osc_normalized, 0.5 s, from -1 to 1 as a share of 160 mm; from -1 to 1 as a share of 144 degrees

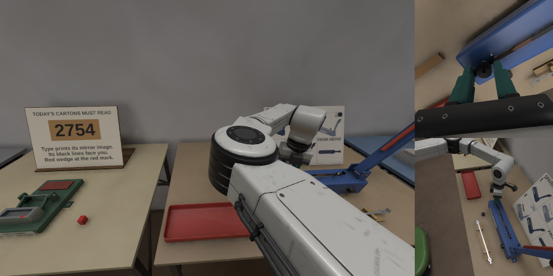R 855 -183 106, 0 0 -100, -48 -88 0, 35. Base. Camera 530 180 510, 83 -14 -54, -17 -99 0

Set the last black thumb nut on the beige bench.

[-0.001, 0.000, -0.003, 0.000, 0.000, -0.001, 1.00, 0.000, 0.000, 0.000]
